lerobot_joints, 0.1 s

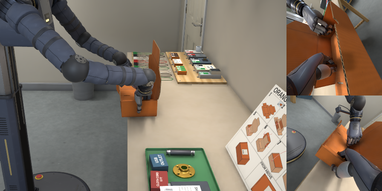R joints 52 29 -73 68 94 -61 -73, 522 -106 871, 1 -4 -100, -14 99 -4, 3, tips 17 51 119, 22 69 125, 4 69 124, -12 69 121, -28 72 110. L joints 25 31 -55 94 16 -42 -14, 541 112 859, 44 24 -86, -48 88 -1, 0, tips 17 -57 121, 19 -73 125, 1 -59 130, -12 -55 121, -24 -57 109. Torso joints 835. Base. Camera 525 -1392 1505, 1 92 -40, 100 0 3
{"right_j1.pos": 52.1, "right_j2.pos": 29.1, "right_j3.pos": -73.5, "right_j4.pos": 68.4, "right_j5.pos": 94.4, "right_j6.pos": -60.8, "right_j7.pos": -73.0, "right_grip.pos": 3, "right_thumb_x.pos": 16.9, "right_thumb_y.pos": 51.2, "right_thumb_z.pos": 119.2, "right_index_x.pos": 21.7, "right_index_y.pos": 69.4, "right_index_z.pos": 124.7, "right_middle_x.pos": 4.3, "right_middle_y.pos": 69.5, "right_middle_z.pos": 124.0, "right_ring_x.pos": -11.8, "right_ring_y.pos": 68.9, "right_ring_z.pos": 121.2, "right_little_x.pos": -27.7, "right_little_y.pos": 72.2, "right_little_z.pos": 109.6, "left_j1.pos": 24.5, "left_j2.pos": 31.1, "left_j3.pos": -54.6, "left_j4.pos": 94.1, "left_j5.pos": 16.3, "left_j6.pos": -42.2, "left_j7.pos": -13.6, "left_grip.pos": 0, "left_thumb_x.pos": 17.4, "left_thumb_y.pos": -56.6, "left_thumb_z.pos": 121.4, "left_index_x.pos": 18.7, "left_index_y.pos": -73.1, "left_index_z.pos": 124.8, "left_middle_x.pos": 0.9, "left_middle_y.pos": -59.1, "left_middle_z.pos": 130.5, "left_ring_x.pos": -12.4, "left_ring_y.pos": -55.0, "left_ring_z.pos": 121.4, "left_little_x.pos": -24.3, "left_little_y.pos": -56.8, "left_little_z.pos": 108.6, "t1.pos": 835.4, "forward.pos": 0.0, "left.pos": 0.0, "turn_left.pos": 0.0}

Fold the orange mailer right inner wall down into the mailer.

{"right_j1.pos": 51.1, "right_j2.pos": 26.7, "right_j3.pos": -73.8, "right_j4.pos": 63.9, "right_j5.pos": 94.1, "right_j6.pos": -60.0, "right_j7.pos": -75.2, "right_grip.pos": 0, "right_thumb_x.pos": 20.6, "right_thumb_y.pos": 77.1, "right_thumb_z.pos": 101.8, "right_index_x.pos": 20.4, "right_index_y.pos": 49.6, "right_index_z.pos": 118.6, "right_middle_x.pos": 4.4, "right_middle_y.pos": 61.2, "right_middle_z.pos": 121.4, "right_ring_x.pos": -11.6, "right_ring_y.pos": 64.4, "right_ring_z.pos": 120.3, "right_little_x.pos": -27.8, "right_little_y.pos": 69.4, "right_little_z.pos": 109.6, "left_j1.pos": 25.4, "left_j2.pos": 30.6, "left_j3.pos": -54.9, "left_j4.pos": 92.9, "left_j5.pos": 17.6, "left_j6.pos": -42.6, "left_j7.pos": -14.0, "left_grip.pos": 0, "left_thumb_x.pos": 16.3, "left_thumb_y.pos": -54.2, "left_thumb_z.pos": 120.8, "left_index_x.pos": 18.7, "left_index_y.pos": -75.7, "left_index_z.pos": 124.8, "left_middle_x.pos": 0.8, "left_middle_y.pos": -61.7, "left_middle_z.pos": 129.4, "left_ring_x.pos": -12.4, "left_ring_y.pos": -57.6, "left_ring_z.pos": 121.3, "left_little_x.pos": -24.2, "left_little_y.pos": -59.3, "left_little_z.pos": 108.6, "t1.pos": 834.6, "forward.pos": 0.1, "left.pos": 0.0, "turn_left.pos": 0.0}
